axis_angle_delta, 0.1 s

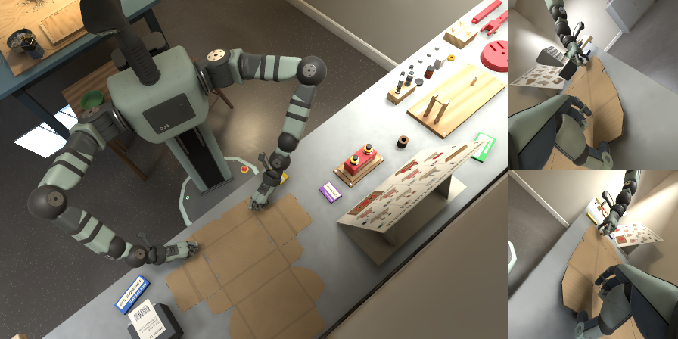R 464 -165 15, 3 12 -99, 13 98 13, 32, tips 11 7 92, 13 68 91, 5 37 63, -8 33 56. L 422 139 14, 6 -11 -99, -39 91 -13, 32, tips 12 -8 92, 13 -68 91, 5 -37 62, -9 -34 55. Base. Camera 903 73 1170, -47 8 -88, 43 89 -15

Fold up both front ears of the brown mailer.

right position: -2.6 1.9 0.6; rotation: 0.17 0.05 -0.98 4.1; gripper: 1.6; thumb: 0.4 0.8 -0.4; index: 0.0 0.1 0.0; middle: 0.0 0.0 0.0; ring: 0.0 0.0 0.0
left position: 0.0 0.7 0.8; rotation: -0.15 -0.03 -0.99 4.6; gripper: 1.6; thumb: 0.3 -0.8 -0.4; index: 0.0 0.0 0.0; middle: 0.0 0.0 0.0; ring: 0.0 0.0 0.0
base: 0.0 0.0 0.0
